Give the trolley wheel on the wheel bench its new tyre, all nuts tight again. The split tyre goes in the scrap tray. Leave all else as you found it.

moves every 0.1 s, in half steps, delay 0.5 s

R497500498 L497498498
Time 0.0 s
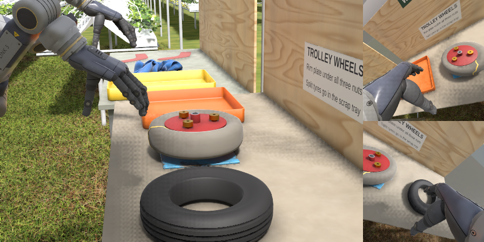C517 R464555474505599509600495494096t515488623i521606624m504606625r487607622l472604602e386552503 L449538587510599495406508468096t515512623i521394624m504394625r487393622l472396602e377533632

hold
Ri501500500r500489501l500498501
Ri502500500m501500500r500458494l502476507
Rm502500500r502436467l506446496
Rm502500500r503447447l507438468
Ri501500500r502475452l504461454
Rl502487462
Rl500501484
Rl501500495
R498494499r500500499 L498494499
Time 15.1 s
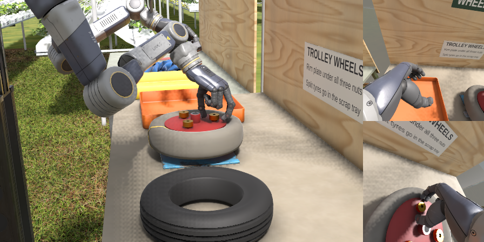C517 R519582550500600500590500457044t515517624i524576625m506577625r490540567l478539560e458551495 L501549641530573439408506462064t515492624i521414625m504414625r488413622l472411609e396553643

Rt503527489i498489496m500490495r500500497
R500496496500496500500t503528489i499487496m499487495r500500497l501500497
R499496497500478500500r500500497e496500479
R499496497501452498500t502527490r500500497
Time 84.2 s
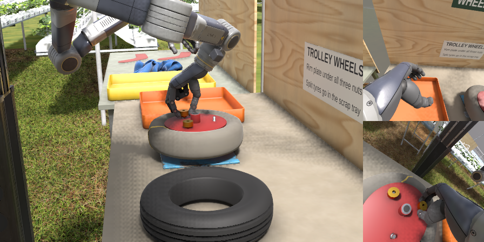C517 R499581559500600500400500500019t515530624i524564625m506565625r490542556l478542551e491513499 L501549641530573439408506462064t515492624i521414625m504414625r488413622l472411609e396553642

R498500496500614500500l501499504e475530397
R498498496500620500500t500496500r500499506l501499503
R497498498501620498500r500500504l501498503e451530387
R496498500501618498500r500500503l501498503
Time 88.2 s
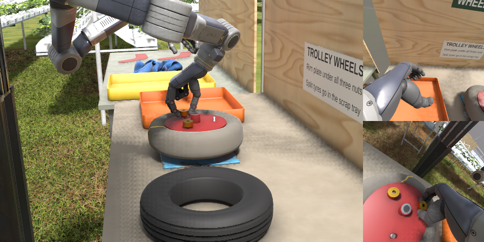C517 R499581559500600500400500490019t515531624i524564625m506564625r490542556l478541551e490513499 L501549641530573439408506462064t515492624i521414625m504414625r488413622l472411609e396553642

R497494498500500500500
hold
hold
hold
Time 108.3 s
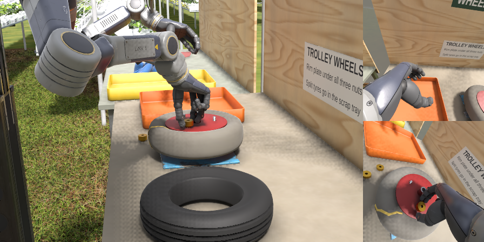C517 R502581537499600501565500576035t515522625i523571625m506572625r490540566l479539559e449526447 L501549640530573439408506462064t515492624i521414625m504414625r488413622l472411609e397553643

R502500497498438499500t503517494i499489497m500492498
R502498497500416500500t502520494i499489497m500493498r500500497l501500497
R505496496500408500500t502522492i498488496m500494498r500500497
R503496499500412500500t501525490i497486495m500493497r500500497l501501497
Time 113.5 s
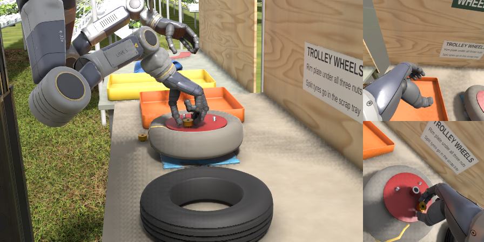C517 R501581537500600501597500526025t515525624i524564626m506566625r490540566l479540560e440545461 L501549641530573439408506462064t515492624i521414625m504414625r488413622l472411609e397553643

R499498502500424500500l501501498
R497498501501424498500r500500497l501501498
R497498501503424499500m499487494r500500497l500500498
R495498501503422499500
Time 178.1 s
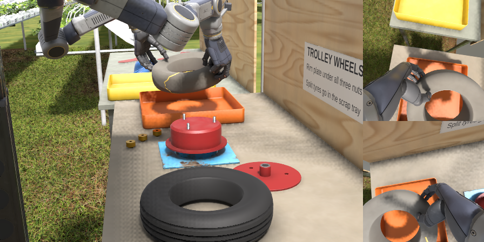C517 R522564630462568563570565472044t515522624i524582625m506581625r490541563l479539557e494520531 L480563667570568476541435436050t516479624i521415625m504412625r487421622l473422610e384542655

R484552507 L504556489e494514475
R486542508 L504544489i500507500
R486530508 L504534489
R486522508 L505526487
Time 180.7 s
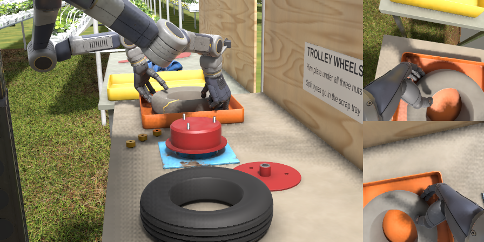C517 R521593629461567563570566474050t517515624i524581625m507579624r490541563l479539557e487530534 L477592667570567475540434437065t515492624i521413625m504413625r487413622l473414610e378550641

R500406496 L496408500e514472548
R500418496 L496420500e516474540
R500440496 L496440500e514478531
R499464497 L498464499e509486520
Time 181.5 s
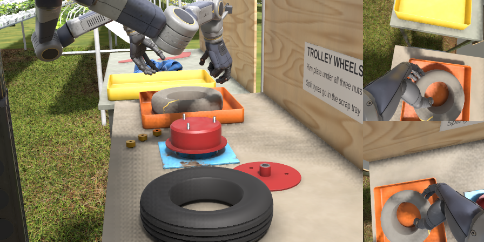C517 R522565628461567563570566474064t515507624i523586625m507586625r490541566l478539559e494522529 L476564669570567474540434437065t515493624i521413625m504413625r487413622l473415610e380543652

L498498496
R500498496
hold
R499498495
hold
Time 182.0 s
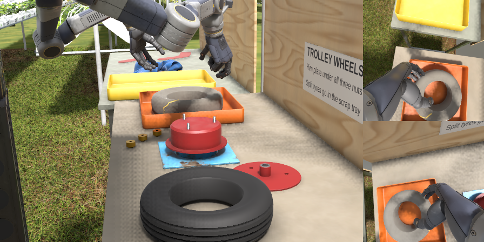C517 R522562628461567563570566474064t515507624i523586625m507586625r490541566l478539559e495521530 L476561669570566474540433437065t515493624i521413625m504413625r487413622l473415610e381541655

hold
hold
B500499499
B499492496
B497479490
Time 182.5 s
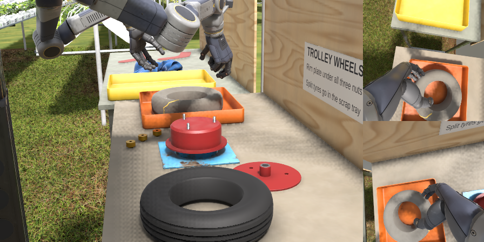C517 R523562628461567563570566474064t515507624i523586625m507586625r490541566l478539559e495521529 L476561669570566474540433437065t515493624i521413625m504413625r487413622l473415610e380541655

B495466484
B493456479
B491448474
B490441471
B490438470
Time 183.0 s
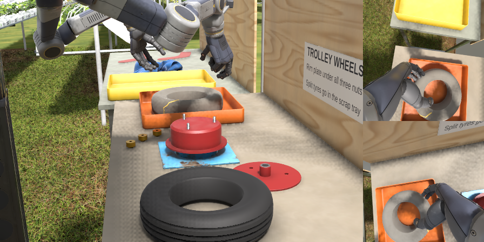C517 R523562626461567563570566473064t515507624i523586625m507586625r490541566l478539559e495521527 L477561667570566473539433437065t515493624i521413625m504413625r487413622l473415610e381541653

B490438470
B490441470
B490445472
B492453476
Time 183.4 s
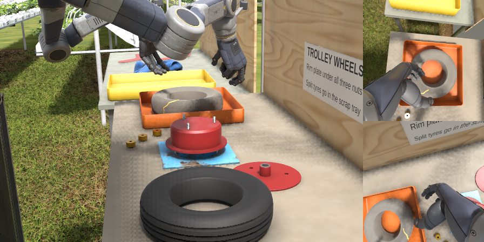C517 R532562594466567566568566469064t515507624i523586625m507586625r490541566l478539559e496521502 L488560639568566469535434434065t515493624i521413625m504413625r487413622l473415610e391541636

B494462481
B496473487
B498486493
hold
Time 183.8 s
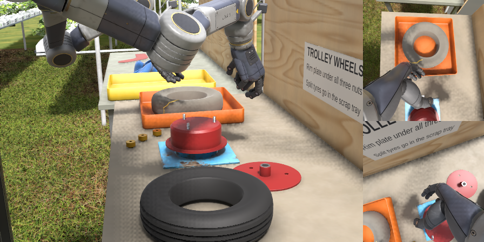C517 R539562555472566569565566463064t515507624i523586625m507586625r490541566l478539559e495521467 L500561604565566463528434431065t515493624i521413625m504413625r487413622l473415610e402541609

hold
hold
hold
hold
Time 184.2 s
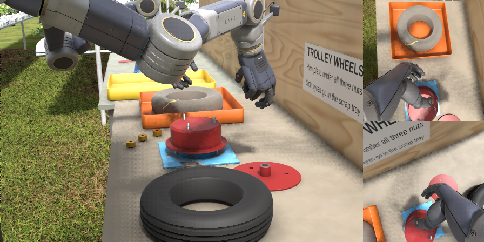C517 R541562532475566571563567460064t515507624i523586625m507586625r490541566l478539559e493521444 L504560582563567460525434429065t515493624i521413625m504413625r487413622l473415610e408541591

hold
hold
hold
hold
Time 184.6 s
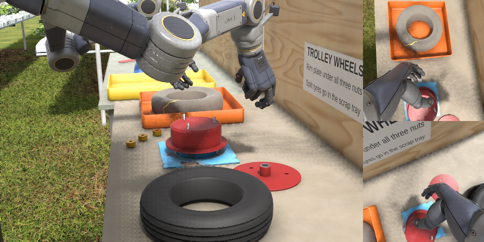C517 R541562534475567570563566459064t515507624i523586625m507586625r490541566l478539559e493521443 L505561584563566459525433430065t515493624i521413625m504413625r487413622l473415610e409541590

hold
R493500480500502500500 L497500482500502500500
R488502458500504500500 L495502462500504500500
R482508433500506500500 L493504442500506500500
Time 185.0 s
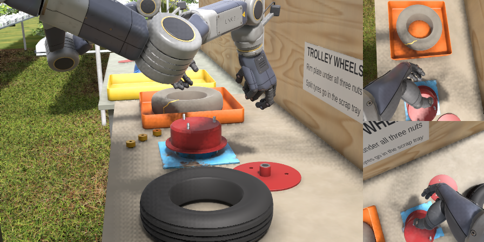C517 R541562532476567571563566459064t515507624i523586625m507586625r490541566l478539559e493521443 L505561583563566459525434429065t515493624i521413625m504413625r487413622l473415610e409541590

R477510414500508500500 L492508428501508498500e506514485
R471512399502508501500 L490510415501508498500e509514485
R470512394500508500500 L489512410500508500500e516516481
R468512393500508500500e451538418 L489512405500510500500e519516479
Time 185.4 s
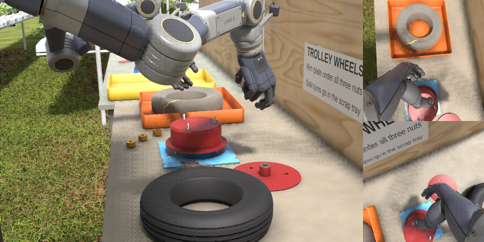C517 R541562531476567570562566458064t515507624i523586625m507586625r490541566l478539559e492521441 L504561581562566459524433430065t515493624i521413625m504413625r487413622l473415610e409542590

R468512393500510500500e444536422 L490512403500510500500e524516479
R470514394500510500500e437536430 L488512402500510500500e528516480
R470514394500508500500e430534438 L487514404500510500500e531516479
R469514391499508502500e426532444 L489514405500510500500e535516477
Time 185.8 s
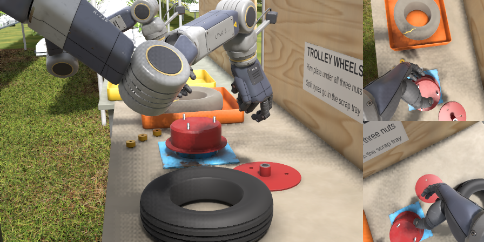C517 R536564514480567572560566456064t515507624i523586625m507586625r490541566l478539559e487530426 L503563567561566456520433428065t515493624i521413625m504413625r487413622l473415610e410545587

R470512394499510502500e421530453 L490512403500512500500e540516472
R470512394500510500500e417526460 L488512402500512500500e541518466
R470514394500510500500e414524468 L489514405500510500500e541518462
R470514394499510502500e417520476 L489514405500510500500
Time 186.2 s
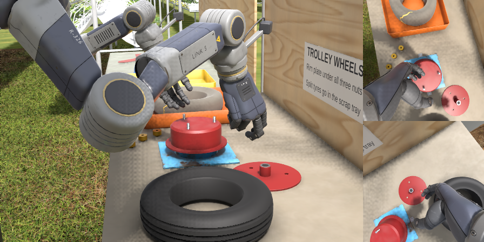C517 R529567488486566574557566451064t515507624i523586625m507586625r490541566l478539559e474539409 L500566544557566451515434427065t515493624i521413625m504413625r487413622l473415610e414549582

R470512394499508502500e420516483 L489512405500510500500e525526434
R470512394500508500500e423514489 L490512408498510499500e511530418
R470512394500510500500e427510494 L489512410498510499500e516520433
R470512401497510501500e439506497 L489512417500510500500e529508455
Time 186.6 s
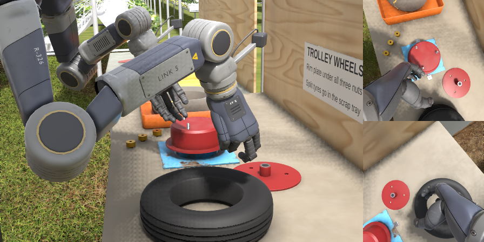C517 R523570465492566575553566447064t515507624i523586625m507586625r490541566l478539559e456546398 L498569522553567447508434425065t515493624i521413625m504413625r487413622l473415610e422552576

R475510413497508501500e452502499 L490510427500508500500e530504462
R481508438500506500500e466500498 L492506447498506499500e517504468
R487504460 L495504465498504499500e505504475
R492502482 L496502484
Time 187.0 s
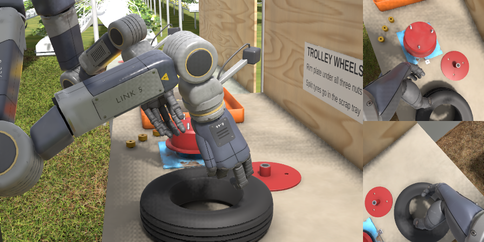C517 R518573445496566575549567444064t515507624i523586625m507586625r490541566l478539559e437550394 L496572504549566444504434425065t515493624i521413625m504413625r487413622l473415610e428558562

hold
hold
R499498502
hold
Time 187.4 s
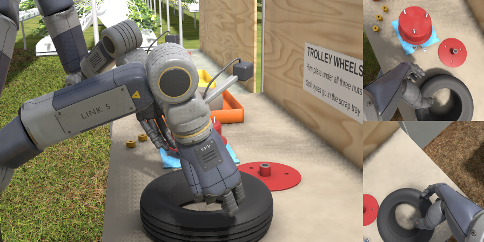C517 R512576425501566575545567441064t515507624i523586625m507586625r490541566l478539559e426551394 L494574487545567441499434425065t515493624i521413625m504413625r487413622l473415610e433559553

hold
R498498503
L498500503
hold
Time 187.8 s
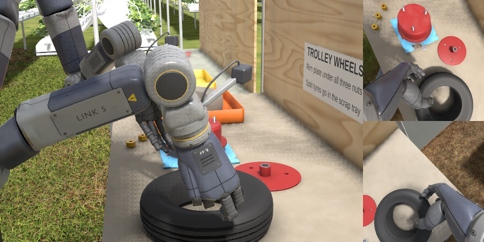C517 R512576423501566575545566441064t515507624i523586625m507586625r490541566l478539559e425551394 L494575486545566441499434425065t515493624i521413625m504413625r487413622l473415610e434559551

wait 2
R500512504 L501512498
R501530505 L505528496
R501546505 L506546494
R501554505 L503556495
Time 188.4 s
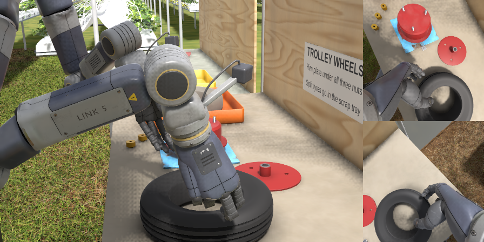C517 R512576423501566575545566440064t515507624i523586625m507586625r490541566l478539559e425551394 L494575486545566440499434425065t515493624i521413625m504413625r487413622l473415610e433559551

R499558506 L502558497
R496558507e488510521 L499556497e464506490
R495546504 L498548499e472504493
R496532502t500505500i500495500m500496500 L498534499t500495500i500504500m500504500r500504500l499499499
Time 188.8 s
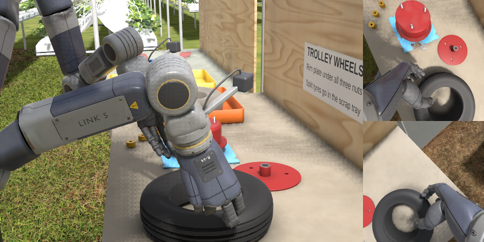C517 R512580424501566575545567441064t515507624i523586625m507586625r490541566l478539559e424552396 L495579485545566440499434425065t515493624i521413625m504413625r487413622l473415610e432560551

R496518507t500512500i500488500m500489500 L499518495t500488500i500512500m500512500r500512500l499506499
R495506513t501516499i500492500m500493500r500500499l500500499 L501506491i500512500
R493500516t501522497i500490499m499492498r500500498l500500498 L503504490t500493500i500501500m500499500r500503500l500501498
R492502521t501520497i499490499m499493498r500500497 L503506490
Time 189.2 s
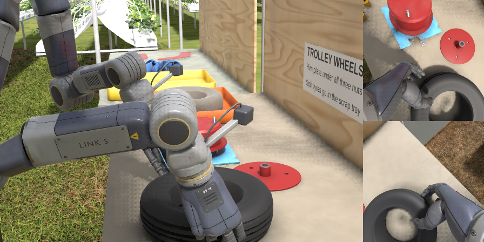C517 R512593425501566575545567441064t515507624i523586625m507586625r490541566l478539559e422555401 L496592484545566440499434425065t515493624i521413625m504413625r487413622l473415610e424561549

R494504522t500519497i499486499m499489498r500500497l501500498 L503506490
R493504524i499485499m500488498l501500498 L501504494t499490499i500504499m500503499r500503500l500504500
L499502497t499490499i500507499l500505500
R493506524 Lt500493500i500506500m500505500
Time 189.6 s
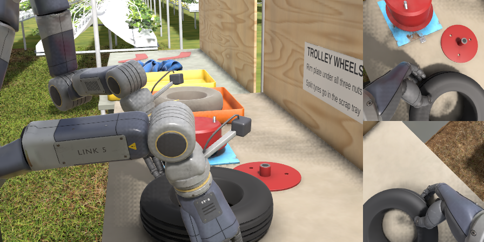C517 R512596426502567575545566440055t516513624i524583625m507582625r490541565l478539559e420556403 L496595482546566440499433425047t515486624i521424625m504424625r487424622l472421610e423561549

hold
Rt500519497i499487499m499489498r500501499 Lt499493499
R493504524 L498498499t499492499
R493496524 L498492499
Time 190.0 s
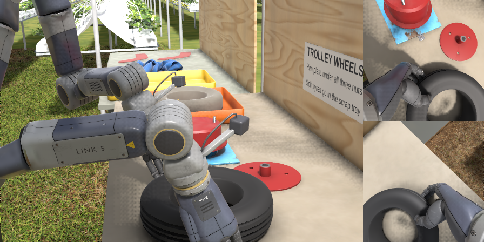C517 R512596426503567574545565439053t516515624i524584625m506583625r490541562l479539556e420556405 L497596480545566441499434425052t516485624i521419625m504418625r487422622l473420609e428561549

R493488524 L498482499
R495474520 L498470499498502499500
R495456516 L498456496t500496500m500507499e513498494
R493438512 L497436493
R494422510e521484468 L496420491
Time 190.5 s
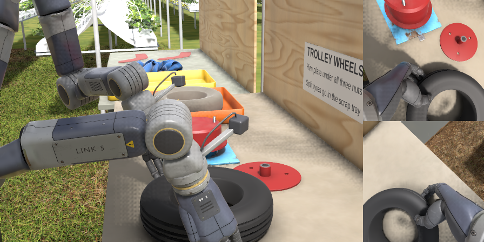C517 R512596426503567574545565439053t516516624i524584625m506583625r490541561l479539556e420556405 L497596481545567441500434425051t516485624i521419625m504418626r487425622l473423609e428561550

R496412511e529478459 L500410493
R496408514503498499500e533478459 L502408497e552484487
R495412527503502499500e537482469 L507410511497506498500
R491420546503506499500e540486480 L511420532497510498500i500508499
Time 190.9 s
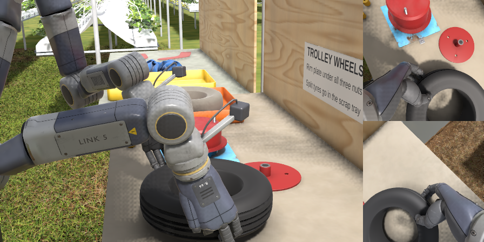C517 R512590428502567574544566439053t516517624i524585625m506584625r490541561l479539556e421556404 L497589482545568442500435424051t516482624i521417626m504416626r487423622l473423609e430560549

R487446576503512499500e536500503 L524446565497516498500
R487474600503518499500e530512525 L533474589497524498500
R488490602504518500500e526516534 L535490590497524498500
R487496588504514500500e524514530 L530496576497520498500e473500533
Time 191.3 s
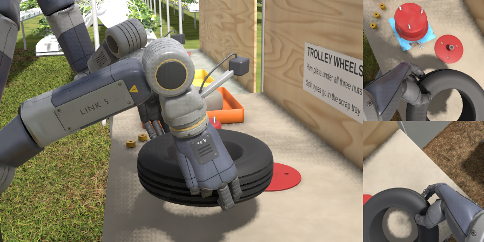C517 R512572428503567574544565438053t516517624i524585625m506584625r490541561l479539556e426552396 L497571482545568441500435424051t516482625i521417626m504416626r487423622l473423609e441558548

R489500566503510499500e519510523 L520498549498516499500
R491500546503506499500e514506515 L511498528499510497500
R493498528 L504496509499506497500
hold
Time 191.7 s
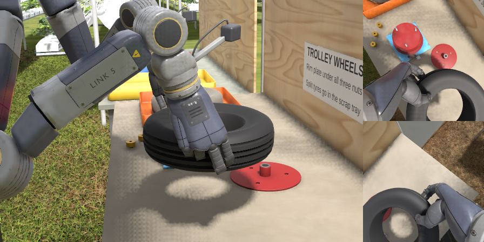C517 R511563442512568573536565433053t516517624i524586625m506585625r490541561l479539556e433551396 L503562497537567436491434425051t516482625i521417625m504415626r487423622l473423609e441557553

hold
hold
hold
R496496511503498499500 B500506500
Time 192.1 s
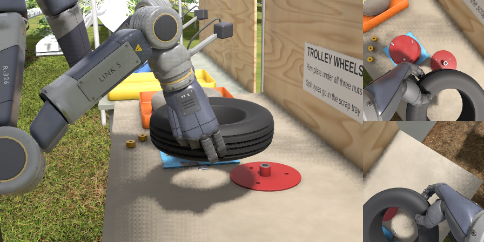C517 R510564453518567572530566431053t516517624i524586625m506585625r490541561l479539556e437553400 L508563509531567433484434426051t516482625i521417625m504415626r487423622l473423609e437557558

B500517500
Rt501515498i499484499m500486498 B500530501
L495498504 B500540501
B500550502
B499557502
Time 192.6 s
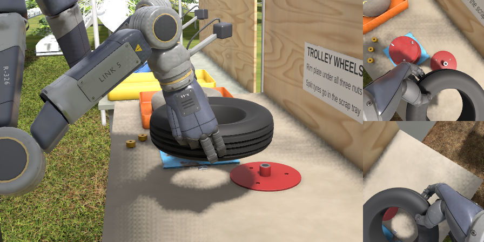C517 R510564453518567572530566431053t516517624i524586625m506585625r490541561l479539556e437554401 L508562509531568433484435426051t516482625i521417625m504415626r487423622l473423609e436557559

B499561502
B500562502
B500562502
B500559501
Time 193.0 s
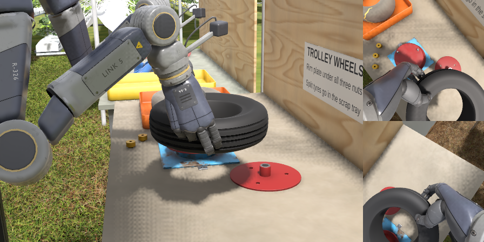C517 R509564467518567572530566431053t516517624i523586625m506585625r490541561l479539556e436554412 L506563523531568433484435426051t516482625i521417625m504415626r487423622l473423609e435557570

B500554501
B500546502
B499537502
B499527501
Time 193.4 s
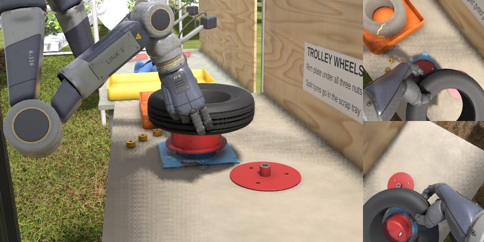C517 R506563495517567572530566431053t516517624i523586625m506585625r490541561l479539556e434554438 L503562551532567433484435426051t516482625i521417625m504415626r487423622l473423609e432557596

B500515500
hold
R496498502
hold
